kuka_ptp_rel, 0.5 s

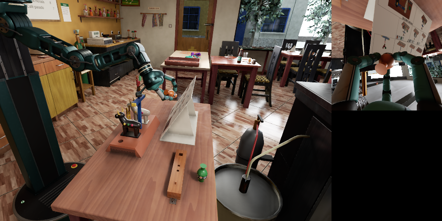R joints -15 61 48 -10 -75 -81, 756 241 261, 39 63 -67, -43 77 48, 34, tips 0 -25 152, 22 13 152, -22 13 152. Torso joints 674. Base. Camera 1115 -469 558, -42 79 -44, 88 48 3

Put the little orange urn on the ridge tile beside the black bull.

PTP_REL {A1 4.96, A2 -1.25, A3 1.95, A4 7.31, A5 -10.95, A6 27.13}
GRIP(20.0)
